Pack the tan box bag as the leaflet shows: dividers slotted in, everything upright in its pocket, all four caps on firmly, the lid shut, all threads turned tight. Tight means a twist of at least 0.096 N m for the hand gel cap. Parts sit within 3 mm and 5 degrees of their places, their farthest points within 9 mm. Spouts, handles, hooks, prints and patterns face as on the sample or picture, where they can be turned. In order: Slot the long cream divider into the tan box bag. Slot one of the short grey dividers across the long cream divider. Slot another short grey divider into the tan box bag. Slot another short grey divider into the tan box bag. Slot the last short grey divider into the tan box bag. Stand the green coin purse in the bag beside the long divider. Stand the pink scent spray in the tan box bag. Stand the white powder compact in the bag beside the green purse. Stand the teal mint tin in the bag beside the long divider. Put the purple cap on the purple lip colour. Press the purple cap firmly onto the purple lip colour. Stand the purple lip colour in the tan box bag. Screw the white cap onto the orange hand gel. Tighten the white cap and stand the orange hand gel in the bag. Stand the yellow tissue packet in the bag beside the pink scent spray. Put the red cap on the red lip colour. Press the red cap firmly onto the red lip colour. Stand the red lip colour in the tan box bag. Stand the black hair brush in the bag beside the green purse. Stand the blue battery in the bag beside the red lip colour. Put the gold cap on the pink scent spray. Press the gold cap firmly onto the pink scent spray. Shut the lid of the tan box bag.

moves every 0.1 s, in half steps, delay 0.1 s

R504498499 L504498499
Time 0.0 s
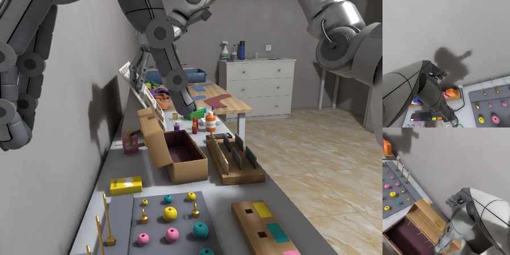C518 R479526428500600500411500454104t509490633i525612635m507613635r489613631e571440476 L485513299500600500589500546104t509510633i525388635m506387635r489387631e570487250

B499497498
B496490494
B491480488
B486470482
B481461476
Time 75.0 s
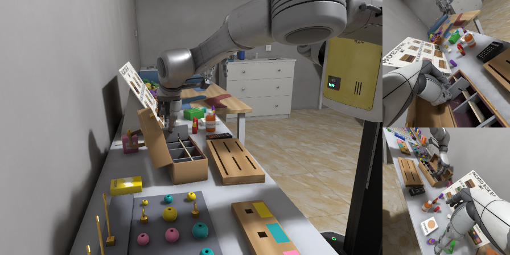C518 R527538536500600500428500431104t509490633i525612635m507613635r489613631e615456591 L482565448488599503520505402000t517458634i526442635m507443635r489453560e545489357

L502502498t499488496
L504508499497500506500t499488496
L508516501496500509500t499488496
L508522501496500509500t499488496
L508528499t499488496
L504530499t499488496
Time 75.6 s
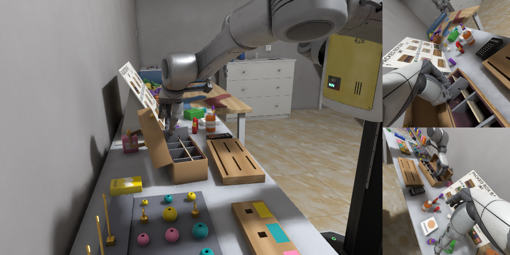C518 R527538536500600500428500431104t509490633i525612635m507613635r489613631e615456591 L482568448483599500520504402000t517458634i526442635m507443635r489453560e545488358

L504532499t499488496
L504528499t498488496e495516507
L504522499t498488496e495514507
L504516499t498488496e495512507
L504514499t498488496e497510504
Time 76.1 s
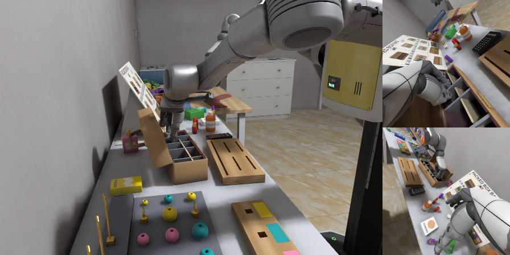C518 R527538536500600500428500431104t509490633i525612635m507613635r489613631e615456591 L483574448483599501520504402000t517458634i526442635m507443635r489453560e544491359

Lt498488495e497508504
Lt498488495
Lt498488496
Lt498488496
Lt498488496
Lt498487496
L502498498t498487496
Lt498488496
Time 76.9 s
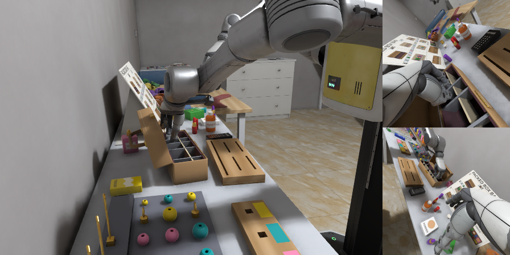C518 R527538536500600500428500431104t509490633i525612635m507613635r489613631e615456591 L483575448483599501520504402000t517458634i526442635m507443635r489453560e544491359

Lt498488495
Lt498488496
Lt498490496i499504498m499506497
Lt499496499i499502499m500502499
Lt500500501i500499500m500499500
Lt500501500
Li500499500m500499500
Lt500501499i500499500m500499500
Lt500502500i500498500m500498500
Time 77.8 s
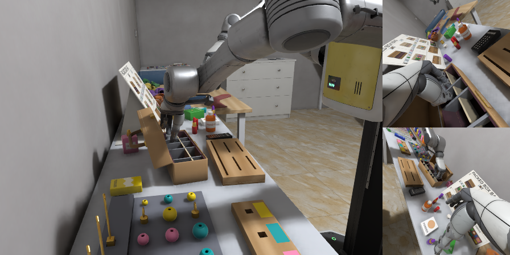C518 R527538536500600500428500431104t509490633i525612635m507613635r489613631e615456591 L483576448483599500520504402003t517460634i526440635m507441636r489453560e544491359

Lt499504500i500497500m500497500
Lt500503500i500497500m500496500r500501502
Lt500501500r500501503
Lm500498500r500501502
Lt500499500
hold
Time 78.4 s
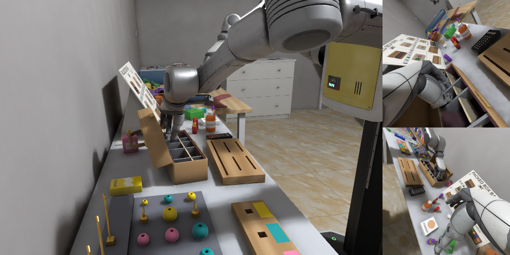C518 R527538536500600500428500431104t509490633i525612635m507613635r489613631e615456591 L483575448483599501520504402010t516462634i526437635m507436636r489454563e544491359

Lm500499500r500500501
Lt500501500i500499500r500502504
Lr500501505
Ri499500500m500496500 Lr500501506
Ri497500500m499475496r499483501 Lr500501504
Ri494500500m499446477r499454491 Lr500501503
Ri493500499m500444458r500435460
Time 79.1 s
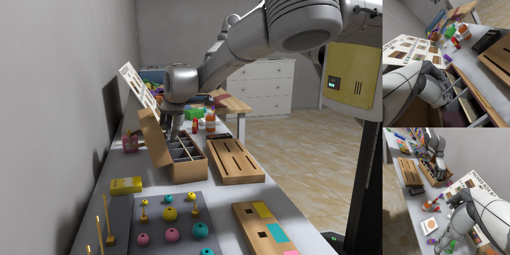C518 R527538536500600500428500431091t509490633i522612635m506582629r488591631e615456591 L483575448483599501520504402011t516463634i526436635m507435636r489457570e544491359

Rm501466455r501452443
Rm501488473r502480454
hold
Rm500499494r501500494
Rr500500498
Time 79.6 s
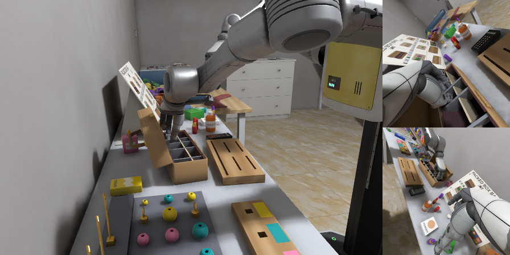C518 R527538536500600500428500431074t509490633i517612634m506547584r490543573e615456591 L483575448483599501520504402011t516463634i526436635m507435636r489457571e544491359

hold
hold
hold
R500486500500490500500t501505501i500492502 L504480499
R493476503500480500500t501508501i499488502 L505460497
R484480509500468500500t502510500i500487501 L508444489500496498500
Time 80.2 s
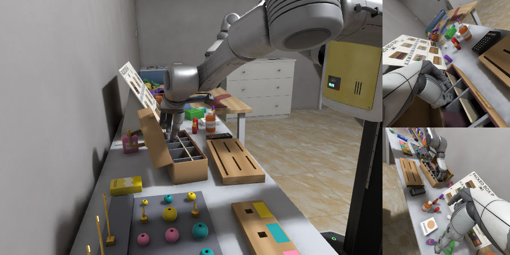C518 R526535536500600500433500426065t509495634i516605636m506547581r489543572e614458592 L483572448483599501520504402011t516463634i526436635m507435636r489457571e544489358

R473494513500458500500t502510500i500490500 L514438476503490496500
R465510516500452500500t501509500i500497500 L529434452503484494500e532446457
R458522519500450500500t501504500i500498500 L541432428503480492500e548438440
R456534520500450500500t500502500i500498500 L553436412502480490500e560444428
R456542520502452500500t500511500i500487500m500500497r500501498 L558444407502480490500e569456421
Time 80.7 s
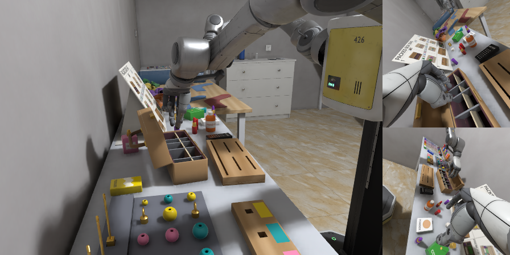C518 R516539541500600499469499405049t511506634i516595636m506547581r489543572e598478600 L491555434488599501534505406011t516463634i526436635m507435636r489457571e555475345

R453550522502452500500t500501500i499500500m500500499r500500499 L560450405501480492500e572462426
R453554524502450500500i500503500 L560452403501480492500e578466429
R453560522502450500500m500500501r500500501 L561456399500482490500e584474430
R454564520502450500500m500500501 L561460399500482490500e587480433
R456568518504450501500 L561462399499482492500e591486437
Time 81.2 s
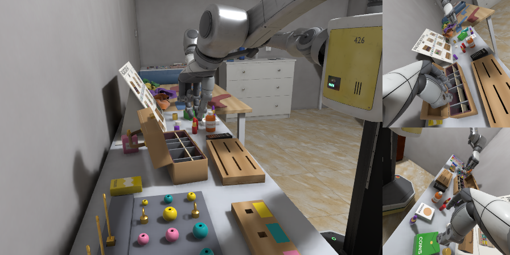C518 R503554547500600498514498401048t511507634i516595636m506547580r489544571e576503598 L506543409494600500550503413011t516463634i526436635m507435636r489457571e578467325

R460570517504452501500 L561464397499484492500e596488442
R469564515504458501500 L563468398499484492500e599496447
R478556510502464500500 L563472398499486494500e600502451
R487546506504472501500 L563476398499488494500e601506457
R493536503504482501500 L561482399499492496500
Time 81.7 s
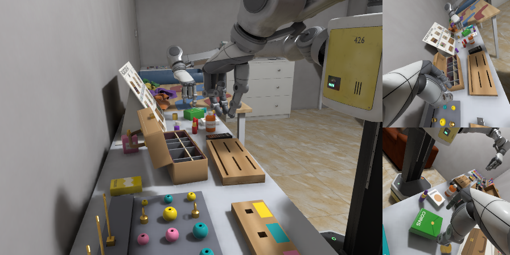C518 R495571551500600499548499412048t511507634i516595636m506547580r489544571e561516589 L522535383499600500561501421012t516463634i526436635m507435636r489457571e606466310

R498520502502490500500 L555492408
L547504421
L534516445
L521524465
L511516484
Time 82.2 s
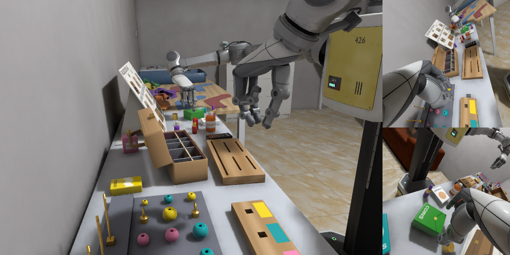C518 R495573551500600499552499415048t511507634i516595636m506547580r489544571e559518588 L532536366499600500563500422012t516463634i526436635m507435636r489457571e622470305

L505506495
hold
hold
hold
R502518498502502500500
R502536498
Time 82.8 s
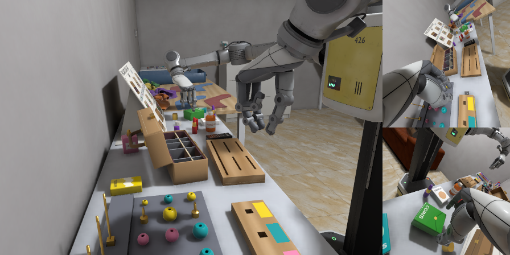C518 R494575551500600500552500414048t511507634i516595636m506547580r489544571e559518588 L533538365500600500563500422012t516463634i526436635m507435636r489457571e623471305

R502542498
R502534500500500502500
R504520501
L502498498
hold
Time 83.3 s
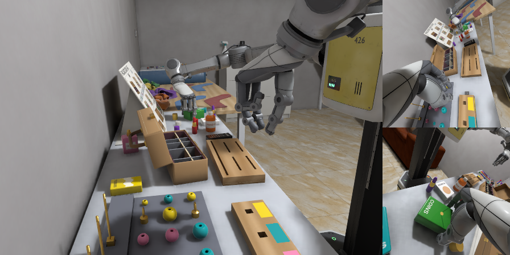C518 R495582551500600500551500414048t511507634i516595636m506547580r489544571e559522587 L532538365500600500563500422012t516463634i526436635m507435636r489457571e623471305

Rt500501500
Rt501504500i500496500
Rt501507500i500493500
Rt502510500i500490500
Rt502510500i500490500
Rt500499500i500499500
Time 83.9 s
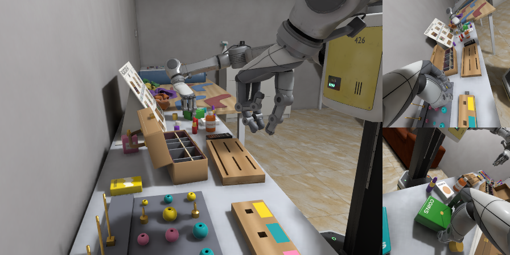C518 R495582551500600500551500414037t513514634i516587636m506547580r489544571e559522587 L532538365500600500563500422012t516463634i526436635m507435636r489457571e623471305

Rt499503500i500496500m500500498r500500498
Rt500503499m500500496r500500497
Rt500505499i500495499r500500497
Rt500506499i501494499m500500497r500500497
R502494498t500506500m500500497r500500497
R508480503t500506500m500500497r500500497
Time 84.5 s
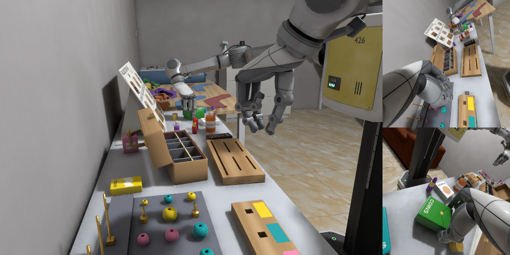C518 R495582551500600500551500414036t513514634i516586635m506547576r489544567e559522587 L532538365500600500563500422012t516463634i526436635m507435636r489457571e623471305

R515466507t500506500m500500497r500501497
R522460512
R526462515
R525466517
R526472515
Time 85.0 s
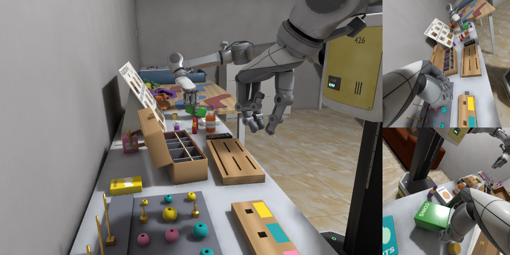C518 R499574554499600500551501414036t513515634i517586635m506547572r489545564e565516591 L532538365500600500563500422012t516463634i526436635m507435636r489457571e623471305

R519484509
hold
hold
hold
hold
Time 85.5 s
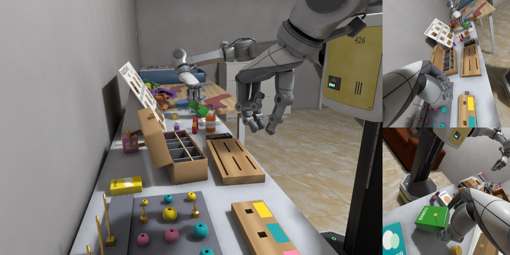C518 R501572556500600500551500414035t513515634i517586635m506547572r489545564e567514593 L532538365500600500563500422012t516463634i526436635m507435636r489457571e623471305

hold
Rt500510499i500491499m500500499
R502494498t501514498i501486498m500501498r500501498
R502474498t501515498m500501497
R501452494500502502500t501515498i501485498r500501498
R502434476499504508500t500514498m500500498r500501498
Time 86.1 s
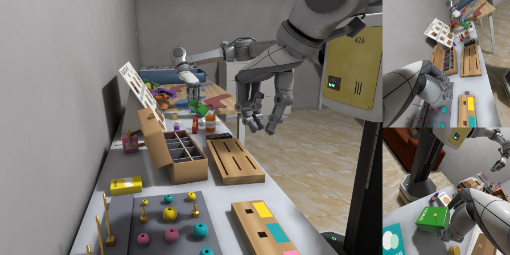C518 R501567555499600500551500414034t513516634i517585635m507548569r489546562e567512593 L532538365500600500563500422012t516463634i526436635m507435636r489457571e623471305

R502426454498506514500t500514498
R500428423495508517500t500514498
R496438400492510521500t500514498
R496452386490508521500t500514498
R495462379490508521500t500514498
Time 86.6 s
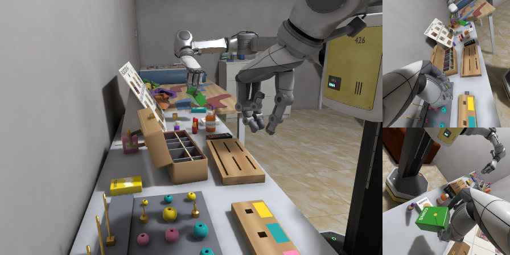C518 R500551534484599497545504411034t513516634i516584635m507548568r489547560e568507594 L532538365500600500563500422012t516463634i526436635m507435636r489457571e623471305

R496470377491508519500t500514498
R496476375491508519500t500514498
R494480375491508519500t500514498
R494484375491508519500t500514498
R495486373491508519500t500514498
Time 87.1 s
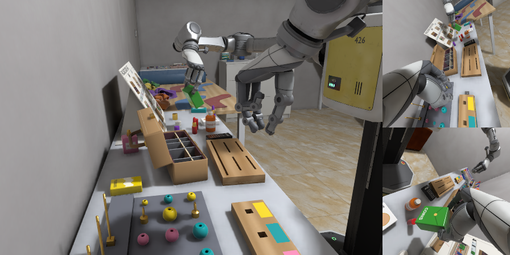C518 R497545502467594492537505407033t513516634i516584635m507548568r489547560e559509588 L532538365500600500563500422012t516463634i526436635m507435636r489457571e623471305

R495490373489506518500t500514498
R495492373489506518500t500514498
R495496373491506519500t500514498
R495498373491506519500t500514498
R497500373489506518500t499514498
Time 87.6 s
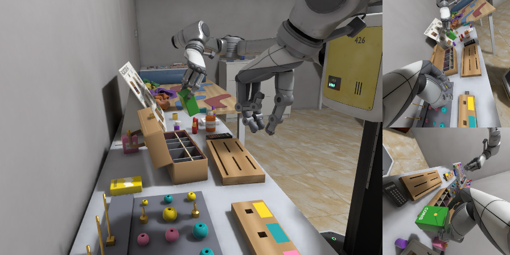C518 R494543469452587488531503405033t513517634i516584635m507548568r489547560e543512573 L532538365500600500563500422012t516463634i526436635m507435636r489457571e623471305

R497504373489506518500t499514498
R495508373488506520500t499514498
R494512375488508520500t499514498
R496518377486508520500t499514498
R498522390486506522500t499514498
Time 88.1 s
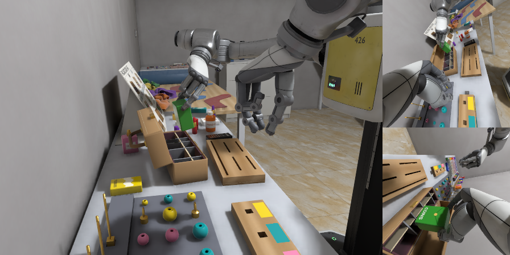C518 R492546436438577483524498403033t513516634i516584635m507548568r489547560e529515551 L532538365500600500563500422012t516463634i526436635m507435636r489457571e623471305

R498528408486506520500t499514498e474538428
R499532437489504516500t499514498
R501530460492502513500t499514498
R501520482494502509500t499514498
Rt499514498
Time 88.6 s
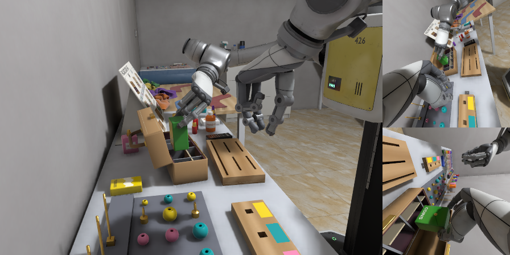C518 R491552420429567480521493403033t513516634i516584635m507548568r489547560e525523540 L532538364500600500563500422012t516463634i526436635m507435636r489457571e623471305

Rt499514498
Rt499514498
Rt499514498
Rt499514498
Rt499514498
Rt499514498
R501500504t499514498
R501500506t499514498
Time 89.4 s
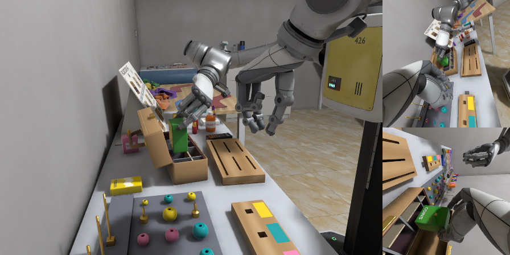C518 R491553420428566480521493402034t513516634i516584635m507548568r489547560e525525540 L532538365500600500563500422012t516463634i526436635m507435636r489457571e623471305

Rt498514498
Rt498514498i502486498
Rt498514498
Rt498514498
Rt498514498
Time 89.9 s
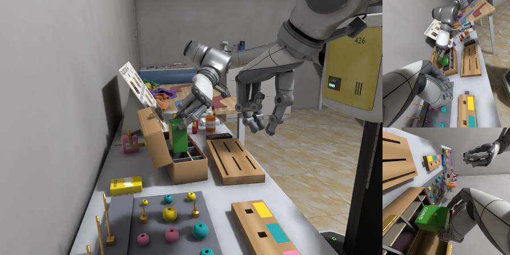C518 R491553420428566480521493402033t513516634i517584635m507548568r489547560e525525540 L532538365500600500563500422012t516463634i526436635m507435636r489457571e623471305

R504502501501498504500t498514498
R504508499t498514498
R504518501t498514498
R502526502t498514498e503512496
R502530502t498514498
